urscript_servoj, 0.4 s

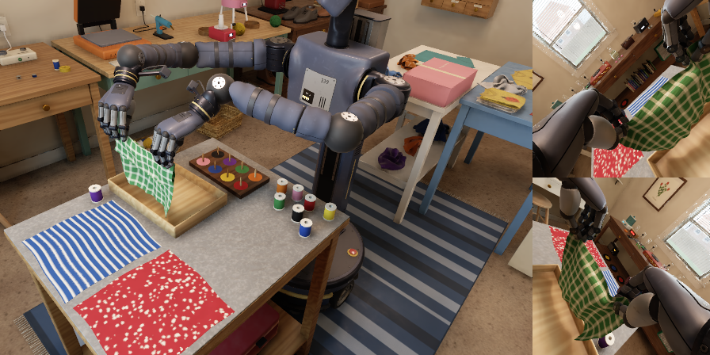R joints 85 43 -70 74 93 -52 -16, 707 -195 989, 24 17 -95, 71 64 30, 0, tips 16 45 122, 21 58 125, 4 54 124, -13 52 122, -27 54 109. L joints 93 13 -82 79 43 -73 61, 690 -23 992, 31 2 -95, -94 15 -30, 0, tips 16 -46 121, 21 -58 125, 4 -56 124, -13 -53 122, -28 -55 109. Torso joints 573. Base. Camera 1101 669 1525, -61 -53 -59, -69 72 7
servoj([1.4900, 0.7474, -1.2165, 1.2864, 1.6254, -0.9111, -0.2806]) # right
rq_move(255) # right
set_thumb([0.016, 0.045, 0.122]) # right
set_index([0.021, 0.058, 0.125]) # right
set_middle([0.004, 0.054, 0.124]) # right
set_ring([-0.013, 0.052, 0.122]) # right
set_little([-0.027, 0.054, 0.109]) # right
servoj([1.6195, 0.2240, -1.4296, 1.3870, 0.7441, -1.2707, 1.0598]) # left
rq_move(255) # left
set_thumb([0.016, -0.046, 0.121]) # left
set_index([0.021, -0.058, 0.125]) # left
set_middle([0.004, -0.056, 0.124]) # left
set_ring([-0.013, -0.053, 0.122]) # left
set_little([-0.028, -0.055, 0.109]) # left
set_torso([0.573])
set_base([0.000, 0.000, 0.0000])

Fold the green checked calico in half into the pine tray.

servoj([1.5327, 0.6429, -1.2344, 1.1514, 1.5415, -0.8941, -0.1979]) # right
set_thumb([0.018, 0.058, 0.116]) # right
set_index([0.020, 0.047, 0.121]) # right
set_middle([0.004, 0.051, 0.122]) # right
servoj([1.6280, 0.1917, -1.4088, 1.2314, 0.7649, -1.1933, 0.9547]) # left
set_thumb([0.017, -0.059, 0.115]) # left
set_index([0.020, -0.047, 0.121]) # left
set_middle([0.004, -0.053, 0.123]) # left
set_ring([-0.013, -0.054, 0.122]) # left
set_little([-0.028, -0.056, 0.109]) # left
set_base([0.000, 0.000, -0.0002])
